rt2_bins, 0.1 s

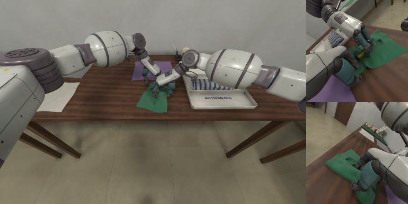R 731 -54 823, 0 8 -100, 0 100 8, 53, tips 21 21 153, 30 94 155, 6 94 155. L 841 19 824, 4 12 -99, 30 94 13, 26, tips 21 -35 153, 30 -82 155, 6 -81 155. Base. Head 0 49. Camera 232 0 1322, 66 0 -75, 0 -100 0

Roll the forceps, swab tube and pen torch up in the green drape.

0 128 128 128 128 128 128 140 129 129 128 128 128 128 128 128 127 127 133 128 129 128 136 199 128 128 128 128 128 128 128 128 128 128 128 128 128 128
